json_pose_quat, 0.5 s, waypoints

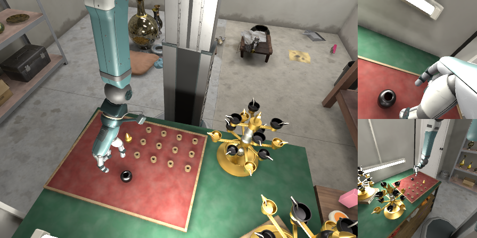R 609 -34 94, 5 17 -98, 94 -33 0, 35, tips 15 13 125, 16 81 126, 6 44 74. Base. Camera 844 251 700, -61 -19 -77, -33 94 3
{"arm": {"position": [0.609, -0.034, 0.094], "rotation": [0.052, -0.812, -0.578, -0.070], "gripper": 0.035, "thumb": [0.015, 0.013, 0.125], "index": [0.016, 0.081, 0.126], "middle": [0.006, 0.044, 0.074]}, "base": [0.000, 0.000, 0.000]}

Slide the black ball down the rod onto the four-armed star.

{"arm": {"position": [0.617, 0.000, 0.059], "rotation": [0.055, -0.794, -0.601, -0.067], "gripper": 0.034, "thumb": [0.015, 0.012, 0.125]}}
